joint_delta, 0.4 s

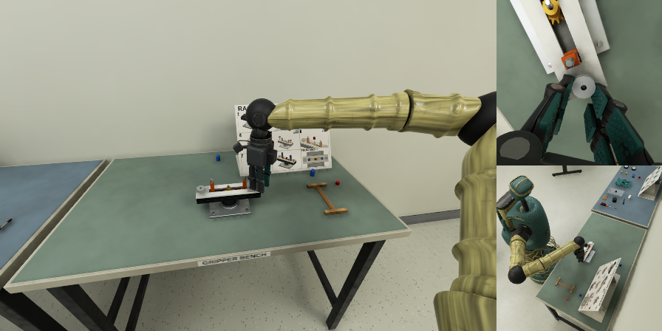R joints 124 49 67 116 111 85 16, 639 -188 90, 0 -1 -100, 72 -70 0, 26. Torso joints 466. Head -14 32. Camera 138 -23 487, 82 -21 -53, -24 -97 0

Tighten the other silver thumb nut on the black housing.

R501501499501501500508515
